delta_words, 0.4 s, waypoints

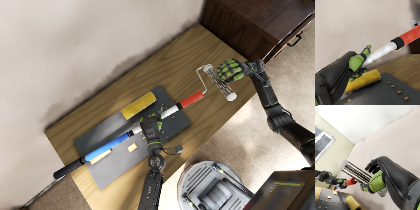R 275 623 372, -86 25 -45, -28 -96 0, 45, tips 15 16 125, 21 76 125, 4 76 125, -13 77 122, -27 79 109. L -13 745 262, 10 59 80, 38 72 -58, 0, tips 64 -97 78, 21 -32 69, 6 -31 57, -11 -30 52, -28 -41 67. Base. Camera 1668, 0 92 38, 100 0 0

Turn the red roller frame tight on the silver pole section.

R left 2 down 1 near 1 tipaway 0 close 11t500504500i500492500m500492500r500491500l500494500 L right 1 up 1 tipaway 0t500502502i500499496m500497500r500498497l500499498 B500500500
